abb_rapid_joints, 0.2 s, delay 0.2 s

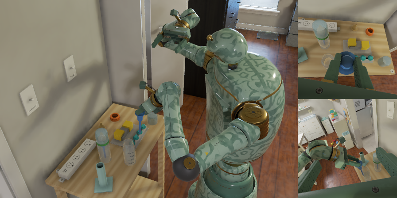R joints 102 48 -25 140 -121 98 25, 353 -109 524, 65 70 -29, 72 -69 -8, 110. L joints 89 31 -60 125 -149 104 13, 481 24 300, 52 -46 -72, -66 -75 0, 26. Torso joints 285. Base. Camera 534 994 1066, -8 -80 -59, -99 11 -3
T_ROB_R: MoveAbsJ [102.4,47.6,-25.1,140.0,-121.3,98.4,24.6], vmax, fine, tool0;
T_ROB_R: g_MoveTo 110.0;
T_ROB_L: MoveAbsJ [88.5,30.6,-59.7,125.1,-149.2,103.7,12.9], vmax, fine, tool0;
T_ROB_L: g_MoveTo 25.7;
Set_torso [284.7];
Set_base [0.0,0.0,0.0];

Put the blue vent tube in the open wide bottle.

T_ROB_R: MoveAbsJ [102.4,47.5,-25.2,139.9,-121.4,98.3,24.5], vmax, fine, tool0;
T_ROB_L: MoveAbsJ [87.9,31.1,-59.4,122.8,-148.4,101.9,11.0], vmax, fine, tool0;
T_ROB_L: g_MoveTo 24.5;
Set_base [0.0,0.1,0.0];
